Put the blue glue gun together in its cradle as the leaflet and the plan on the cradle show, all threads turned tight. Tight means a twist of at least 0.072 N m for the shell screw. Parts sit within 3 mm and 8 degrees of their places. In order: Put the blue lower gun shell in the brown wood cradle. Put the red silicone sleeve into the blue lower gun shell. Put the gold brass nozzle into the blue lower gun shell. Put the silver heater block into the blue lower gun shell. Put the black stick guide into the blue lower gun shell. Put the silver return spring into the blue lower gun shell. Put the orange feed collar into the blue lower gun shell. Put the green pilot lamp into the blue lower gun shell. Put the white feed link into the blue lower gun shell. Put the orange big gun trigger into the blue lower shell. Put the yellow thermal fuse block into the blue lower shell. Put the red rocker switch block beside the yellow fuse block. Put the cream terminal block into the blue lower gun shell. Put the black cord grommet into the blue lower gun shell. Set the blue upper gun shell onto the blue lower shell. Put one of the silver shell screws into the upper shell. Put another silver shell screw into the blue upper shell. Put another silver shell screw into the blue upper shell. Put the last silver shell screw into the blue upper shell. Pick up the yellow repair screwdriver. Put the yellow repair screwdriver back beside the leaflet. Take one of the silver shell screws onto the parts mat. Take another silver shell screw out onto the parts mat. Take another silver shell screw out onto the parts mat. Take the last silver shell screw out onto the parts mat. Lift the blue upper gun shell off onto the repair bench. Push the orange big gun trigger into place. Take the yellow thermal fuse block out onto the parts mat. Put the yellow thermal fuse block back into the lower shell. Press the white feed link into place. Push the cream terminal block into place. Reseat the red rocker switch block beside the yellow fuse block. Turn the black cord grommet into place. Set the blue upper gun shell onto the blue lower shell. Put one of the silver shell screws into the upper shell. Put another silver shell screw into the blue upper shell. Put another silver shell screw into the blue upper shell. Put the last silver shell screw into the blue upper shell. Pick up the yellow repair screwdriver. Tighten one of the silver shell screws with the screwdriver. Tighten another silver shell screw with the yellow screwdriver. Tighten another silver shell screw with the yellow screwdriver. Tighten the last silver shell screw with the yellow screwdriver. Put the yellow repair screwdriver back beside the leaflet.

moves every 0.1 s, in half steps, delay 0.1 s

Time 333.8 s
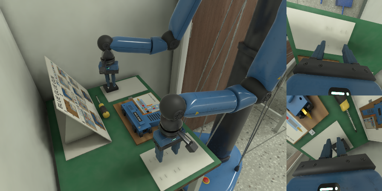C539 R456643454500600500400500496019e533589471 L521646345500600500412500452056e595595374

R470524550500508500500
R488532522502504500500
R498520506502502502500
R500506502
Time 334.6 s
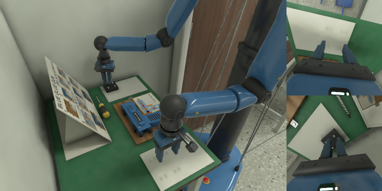C539 R449649466500600500400500504019e528587474 L522646345500600500412500452056e595595374

hold
R500516498
R500532498500502500500
R500534498
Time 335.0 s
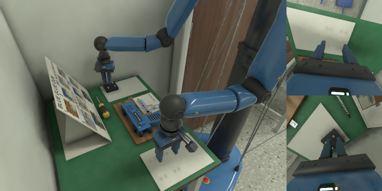C539 R449651466500600500400500504019e528587474 L521646345500600500412500452056e595595374

R500530500
R502518500
hold
hold
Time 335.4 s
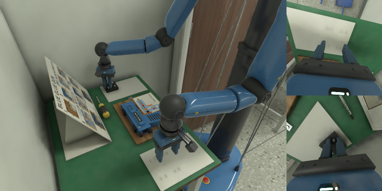C539 R449657466500600500400500505019e527586474 L521646345500600500412500452056e595595374

R500500500500500500481
hold
hold
hold
hold
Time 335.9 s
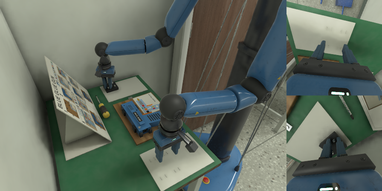C539 R449657465500600500400500505019e527586474 L521646345500600500412500452056e595595374

hold
hold
hold
R500476500
R502452498
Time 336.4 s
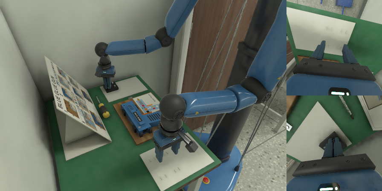C539 R449657465500600500400500505008e527586474 L521646345500600500412500452056e595595374

R510438484500494500500
R522434466500488500500
R535458442500480500500
R547486424500472498500
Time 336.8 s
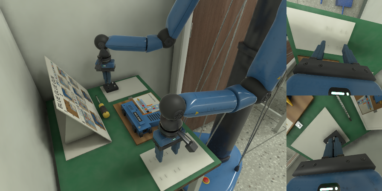C539 R451645462499600500400499500008e530588473 L521646345500600500412500452056e595595374

R551498414500470498500
R553500413498470500500
R551502414498470500500
R551500416500470498500
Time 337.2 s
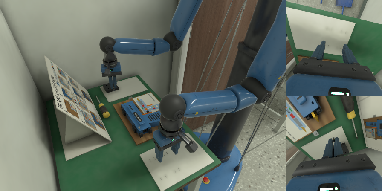C539 R462643444500600500402500478008e538590469 L521646344500600500412500452056e595595374

R551500418500470498500
R547504424498472500500
R532514448498482500500
R516524474498492500500
